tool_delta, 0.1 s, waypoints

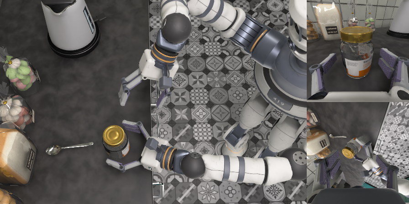R -47 857 447, -38 85 -36, 90 43 6, 95. L -119 982 374, -91 21 36, 37 0 93, 107. Camera 1024, -2 89 46, 100 2 0

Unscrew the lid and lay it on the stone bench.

R500500500500500500500 L500499509501500500455
